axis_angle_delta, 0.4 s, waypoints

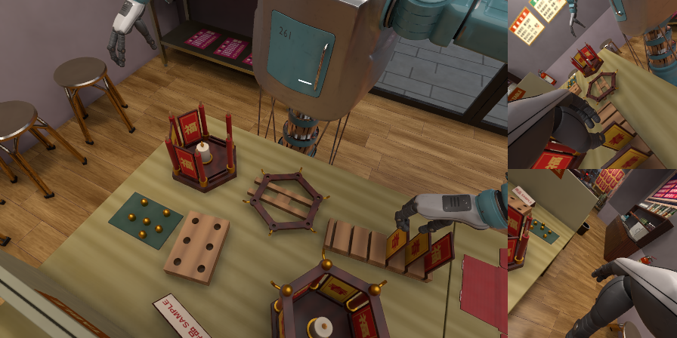R 400 -380 1035, 0 0 -100, 100 0 0, 96, tips 15 -12 123, 24 105 124, 6 106 125. L 336 475 966, 0 0 -100, -37 93 0, 19, tips 15 -30 124, 24 -64 126, 6 -64 125. Base. Camera 762 377 1500, -47 -38 -80, -66 75 3

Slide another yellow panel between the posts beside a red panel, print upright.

right index: 0.0 0.0 0.0; middle: 0.0 0.0 0.0
left position: 0.1 -0.1 -4.0; gripper: 1.9; thumb: 0.0 0.1 0.1; index: 0.0 0.0 0.0; middle: 0.0 0.0 0.0
